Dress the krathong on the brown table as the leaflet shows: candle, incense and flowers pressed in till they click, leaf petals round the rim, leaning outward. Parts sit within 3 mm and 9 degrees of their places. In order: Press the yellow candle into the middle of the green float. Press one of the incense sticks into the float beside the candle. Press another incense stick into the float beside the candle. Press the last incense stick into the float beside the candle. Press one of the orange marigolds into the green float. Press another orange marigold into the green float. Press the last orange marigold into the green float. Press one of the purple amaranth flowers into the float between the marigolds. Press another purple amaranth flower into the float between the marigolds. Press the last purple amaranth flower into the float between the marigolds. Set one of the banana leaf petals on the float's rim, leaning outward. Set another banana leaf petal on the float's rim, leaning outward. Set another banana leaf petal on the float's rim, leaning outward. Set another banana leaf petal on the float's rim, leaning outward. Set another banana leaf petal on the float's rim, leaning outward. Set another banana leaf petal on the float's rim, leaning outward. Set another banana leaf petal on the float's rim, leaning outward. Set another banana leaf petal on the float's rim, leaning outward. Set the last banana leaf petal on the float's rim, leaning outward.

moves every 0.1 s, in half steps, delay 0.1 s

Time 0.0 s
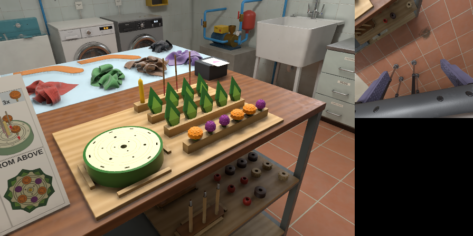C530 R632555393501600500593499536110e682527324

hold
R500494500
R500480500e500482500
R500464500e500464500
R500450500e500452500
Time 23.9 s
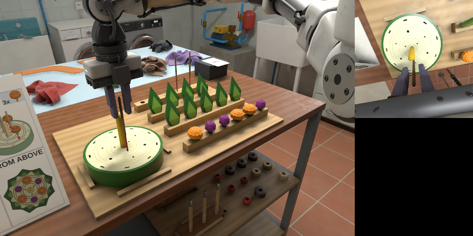C530 R469570375502600498580500560022e552504409

R500466500
R498444501
R499428503
R505428518500502500500
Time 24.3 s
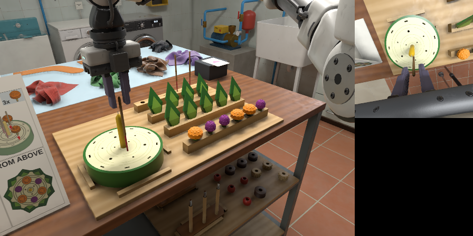C530 R469561375501600499580500560022e553501408

R513440544500504500500
R521456575500506500500
R530470598500508500500e550492500
R535480614502508499500
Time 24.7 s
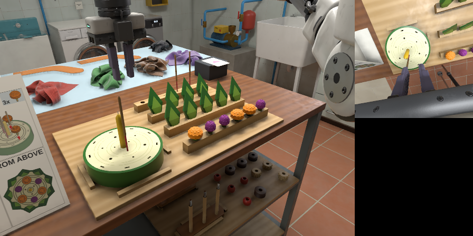C530 R472550386501600499582500557022e558497407

R536486618503508501500
R536492618503508501500
R537496620500510500500
R536498618500510500500
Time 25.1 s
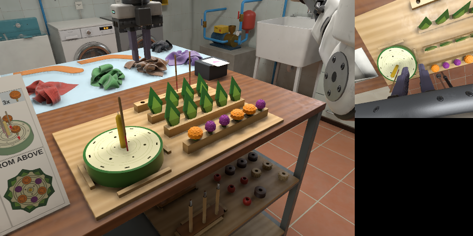C530 R479547411501600499585500553022e568498408

R536500618503510501500
R536502618503508501500
R536504618502508499500
R535506616502510499500
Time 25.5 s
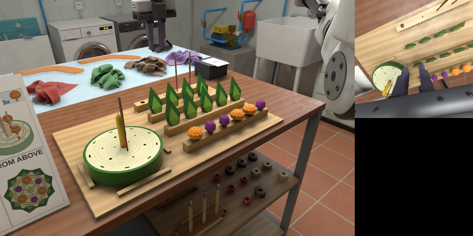C530 R487547436501600499588500547022e571501408

R533508617503510501500
R533512617503508501500
R535518616503508501500
R530528602503508501500
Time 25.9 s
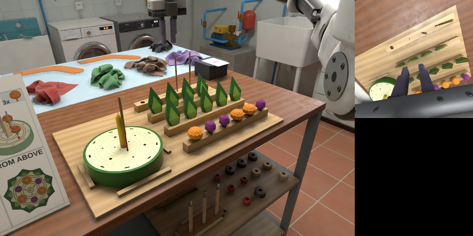C530 R494549460501600500591499541022e568504410

R525540584503508501500
R515548558
R505548528
R498536508
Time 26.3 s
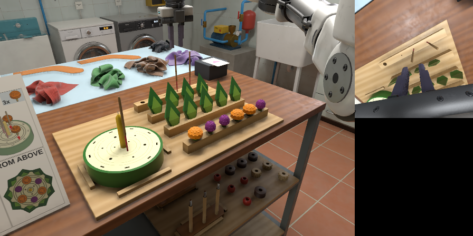C530 R499557476500600500593500537022e561509411

hold
hold
R499500498500502500500
hold
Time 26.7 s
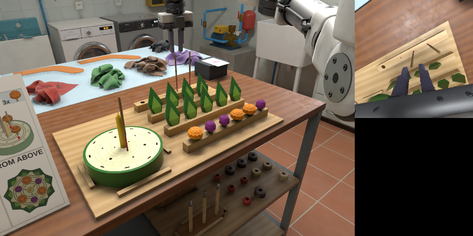C530 R498560476501600501593499537022e561512411

hold
R498518501
R498536501
R498550501
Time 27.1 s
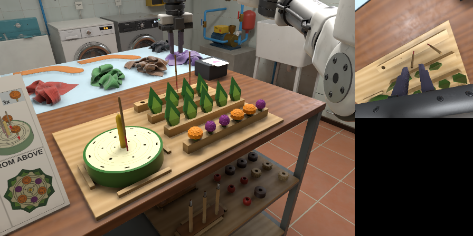C530 R498563476501600501593499536022e561512412

R499552503
R500542500
R500528500
R500512500
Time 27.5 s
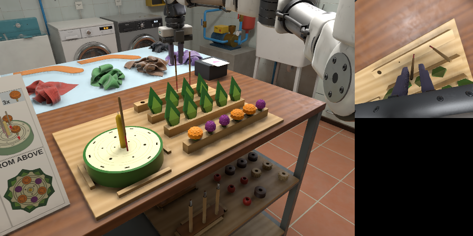C530 R498572476501600501593499536022e562517412

hold
hold
hold
R500500500500500500478
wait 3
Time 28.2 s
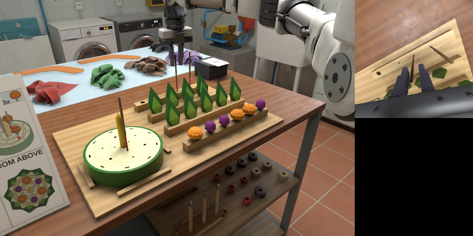C530 R498573476501600501593499536022e563518412

hold
hold
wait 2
R500488500
R500466500
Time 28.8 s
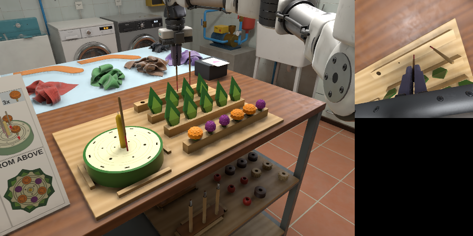C530 R498573476501600501593499536005e563518412

R496444498
R493428493
R477428477
R453436452500502500500
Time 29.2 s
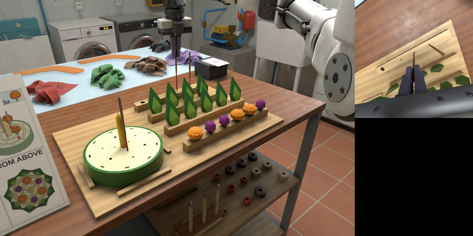C530 R497563475501600501593499536005e561513412

R436452427
R431466412500504500500
R432476403
R435482397498504501500
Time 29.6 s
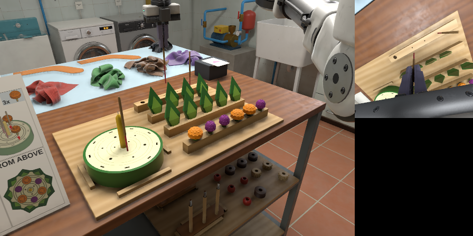C530 R486552462501600501594499535005e560507410

R439486392498504501500
R442488389500504500500
R448490388499504498500e484476491
R452490385497504499500
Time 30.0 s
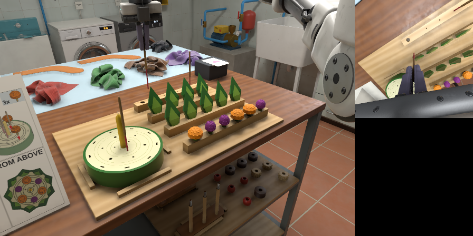C530 R473549440500600502595499532005e558503409

R458492384498504501500
R462494383500504500500
R466494381500504500500
R472496379500504500500
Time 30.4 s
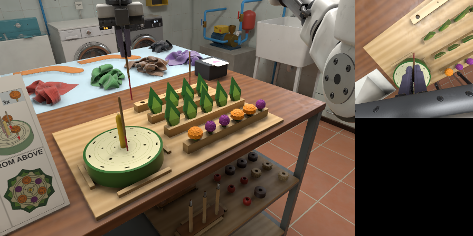C530 R465548416500600502596499529005e554499407

R479502379498504501500
R484508380498504501500
R490518396500504500500e473504496
R497530420499504498500e476530507
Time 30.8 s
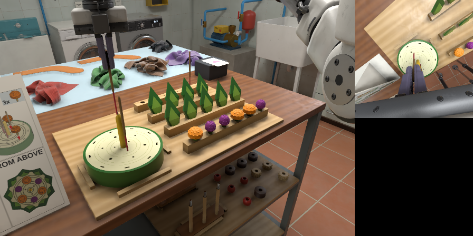C530 R460548391500600502597500526005e549496405

R501542451e485536510
R501546480e494530509
R501534497
R500516500
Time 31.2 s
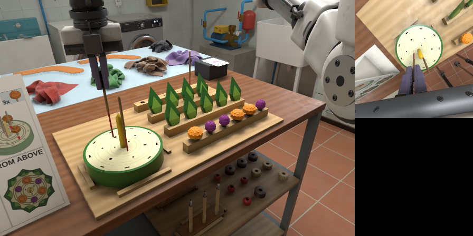C530 R460555379501600502597499524005e545501407

R500504500
hold
hold
R499508503
R498516504
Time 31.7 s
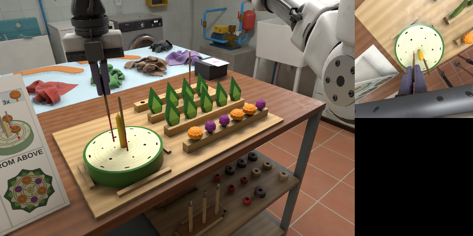C530 R460558379501600501597499524005e545502407

R498520504
R498518501
R500516500
R500514500501500502500
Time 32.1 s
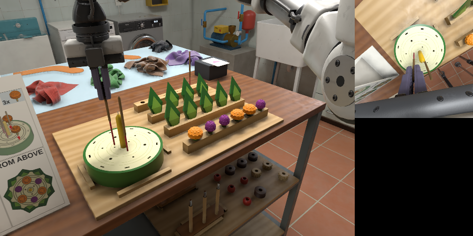C530 R459561379501600501597499524005e545504407

R500516500
R498520501
R498524501
R498526501
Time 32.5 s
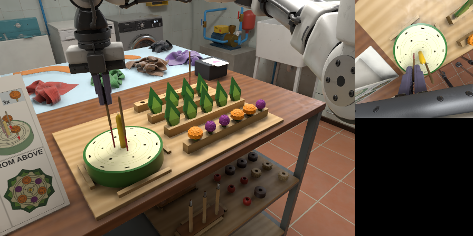C530 R459564379500600501597499524005e545505408

R500526500
R499524503
R499518503
hold
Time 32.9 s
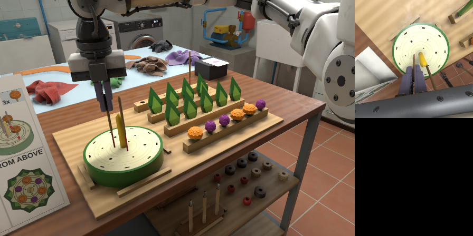C530 R459568379500600501597500524005e545507408

hold
R498512501500500500517
hold
hold
hold
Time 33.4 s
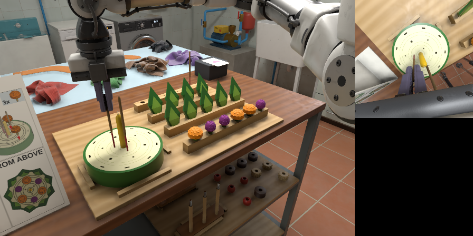C530 R459568379500600501597500524005e545507408

hold
hold
R502486499
R500466500
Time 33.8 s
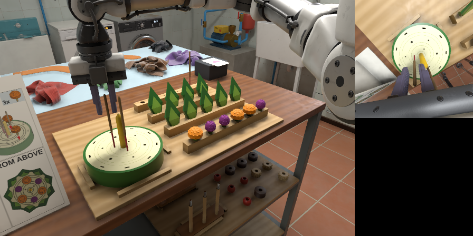C530 R459570379500600501597500524022e545508408

R501446502
R501430502500502500500
R510430515500504500500
R520440540500508500500
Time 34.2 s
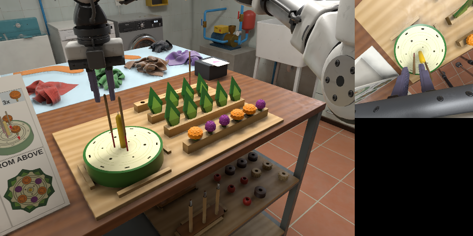C530 R459560379500600502597500524022e545503407

R535456570500514500500
R545468592499516498500
R553478607499518498500
R555488610500518500500
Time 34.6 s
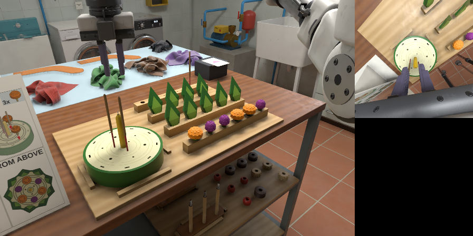C530 R466550392500600501599500515022e554500408

R555492610500518500500
R553494611500518500500
R553496611500520500500
R556498612502520499500
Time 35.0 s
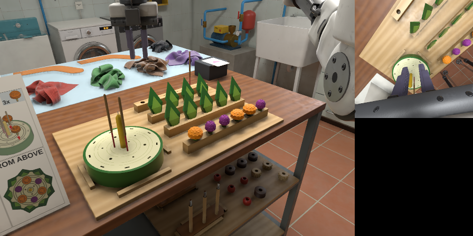C530 R477547415500600501600500502022e566501409

R556500612502520499500
R553500611500520500500
R553502611500520500500
R555504610502520499500
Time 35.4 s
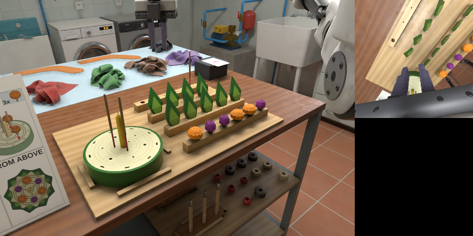C530 R488547439501600500599500488022e572503409

R555506610502520499500
R553508611500518500500
R553514611500518500500
R551518608503518501500
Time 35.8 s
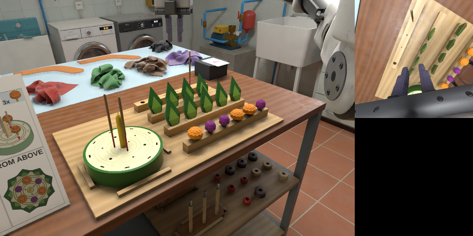C530 R500548462501600500597499474022e571505410

R546528597503516501500
R538538581503514501500
R525546555502510499500
R511548527502506499500
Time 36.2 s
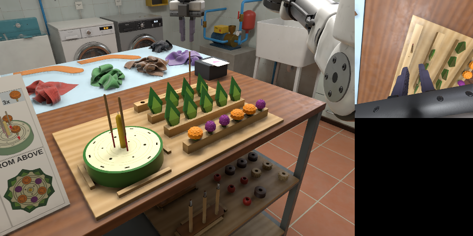C530 R509553482500600500593500463022e563509411

R500536507
hold
hold
R500500500
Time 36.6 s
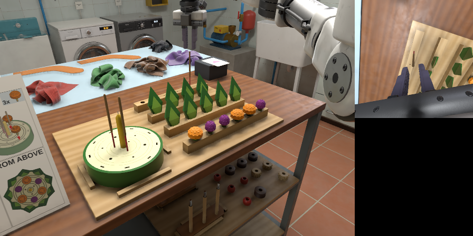C530 R511560485501600500592499460022e562513412

hold
R500510500
R501528502
R502544503
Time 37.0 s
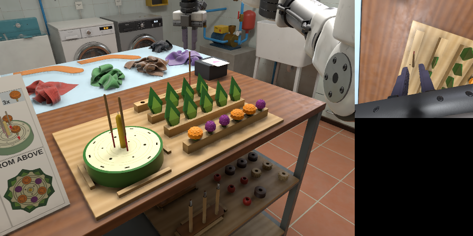C530 R511562485501600501592499460022e562513412

R501552502
R500548500
R500534500
R500518500
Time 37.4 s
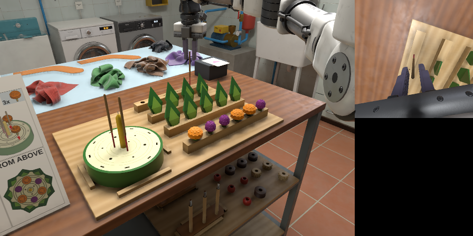C530 R511572486501600501592499460022e564518412

R500508500
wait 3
R500500500500500500478
hold
hold
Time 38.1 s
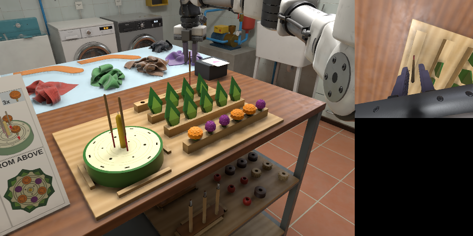C530 R511573486501600501592499460022e564519413

hold
hold
R500500500
R500488500
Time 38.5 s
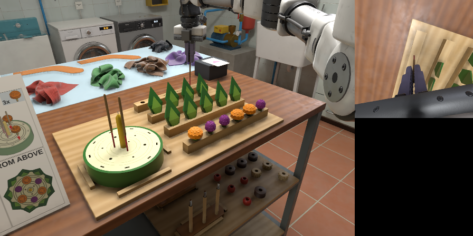C530 R511573486501600501592499460005e564519413

R500466500
R498442494500502500500
R496426486500506500500
R487418466500510500500
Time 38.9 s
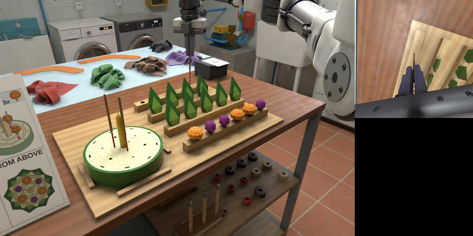C530 R511565485501600501591500459005e564516412

R474420436500514500500
R464432411500518500500
R457446396500520500500
R452460390497520499500
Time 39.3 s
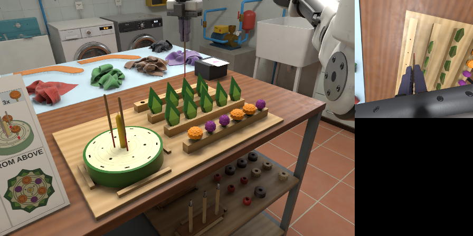C530 R505550471501600502586500450005e570507410

R450470387497520499500
R449478385497520499500
R449482385500522500500
R446488384500522500500
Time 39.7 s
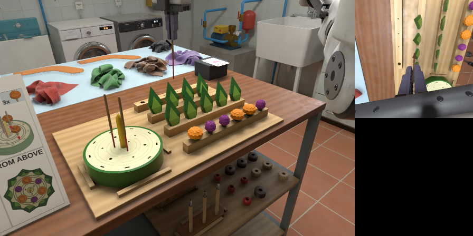C530 R495544448502600502578500438005e575501408

R445492383500520500500
R445496383497520499500
R448500383497520499500e473474492
R448506383498520501500
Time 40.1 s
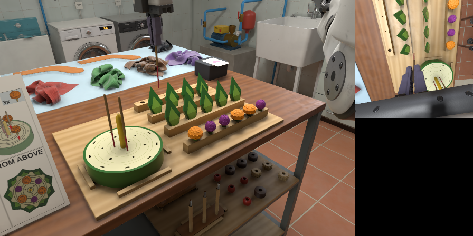C530 R484542424502600502568500427005e572496407

R448510383500520500500e456502503
R449516385500518500500e448516509
R450524387500518500500
R456534399500516500500
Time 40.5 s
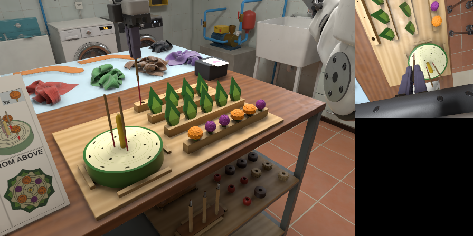C530 R474545400502600502557500418005e564494406

R468544420499514498500e455512501
R479550451497510499500e467542512
R491550480498506501500e484550516
R497538495e495534511
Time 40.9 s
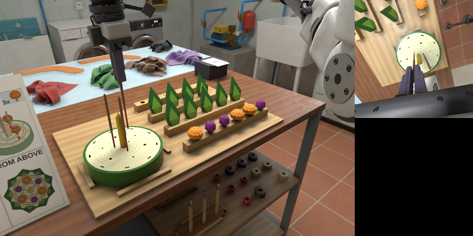C530 R468554385503600501550500413005e554498407

R500518500
hold
hold
R501508502
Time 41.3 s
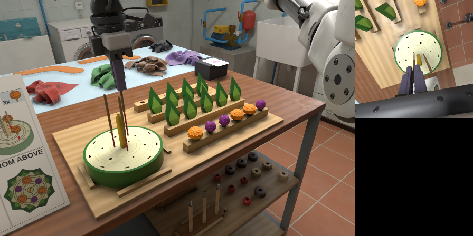C530 R468558385503600502549500413005e554502408

R499516503
R499520503
R500518500
R500516500
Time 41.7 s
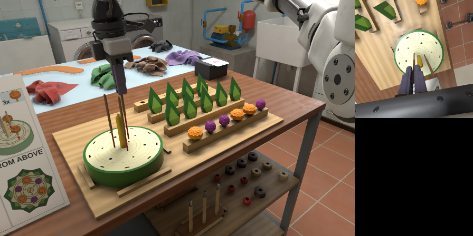C530 R468561385503600501549500413005e554503409

R500514500
R500516500
R500518500
R500522500
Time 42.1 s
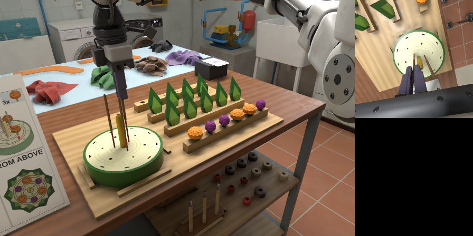C530 R468564385502600501549500413005e554505409

R500526500
R501526502
R501524502
hold
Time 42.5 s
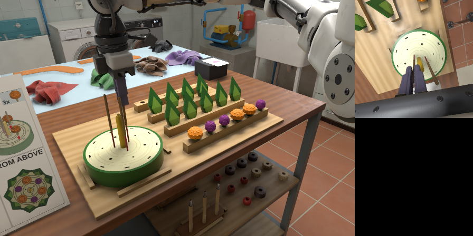C530 R468568385502600501549500413005e553507410

hold
R498510501502500499526
hold
hold
R501510502
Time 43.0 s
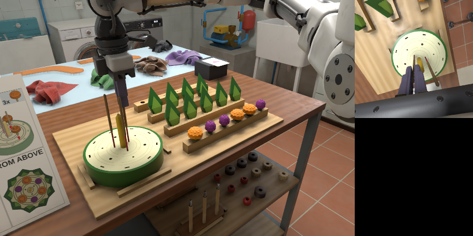C530 R468568385502600502550500413005e553507410

hold
R500502500500500500500
hold
hold
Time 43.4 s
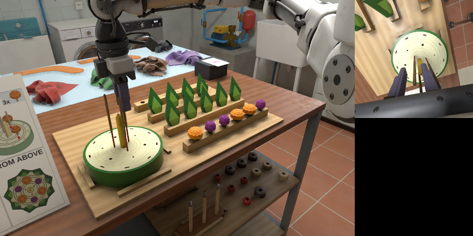C530 R468570385503600502549500413031e553507410

R498496501
R498478501
R500456500
R502434499
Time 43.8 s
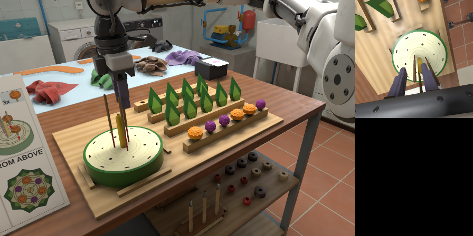C530 R468567385503600502550500413031e553507410

R504426499501500497500
R517440500503498493500
R536470500504496492500
R560508503507494488500
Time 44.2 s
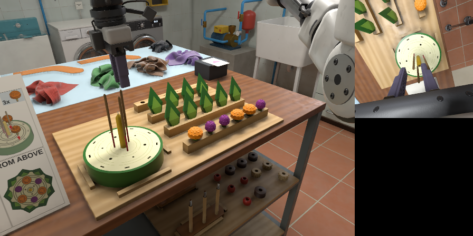C530 R470554385505600503550500414031e554500408

R581536506510494483500
R594558507513494479500
R598570509513492479500
R596578510513492479500
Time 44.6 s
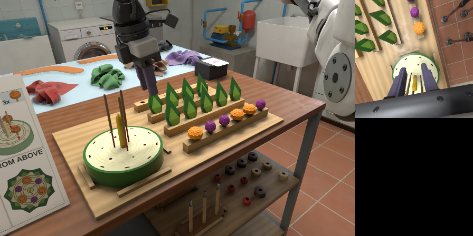C530 R487562386516598511554501416031e562498408

R592580511513492479500
R578582512512494482500
R563582515510496486500
R542568515506498491500
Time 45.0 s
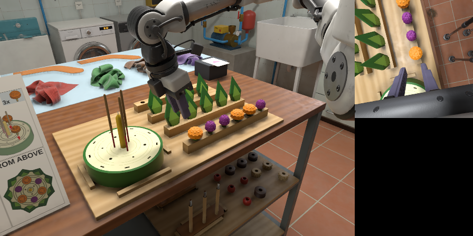C530 R505579389528594521559500419031e570501409

R522550512502498496500
R509526506
hold
hold
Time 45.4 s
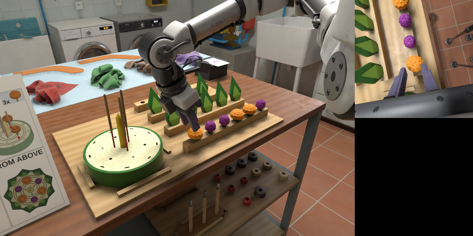C530 R510588391530593523560500420031e571505410

hold
R500500500500500500520
hold
hold
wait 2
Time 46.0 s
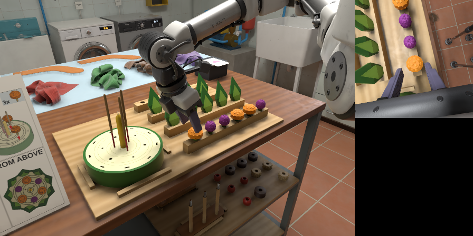C530 R510588391530593523560500420051e572505410

hold
R502504499
R504510499
R508518502
R512530507
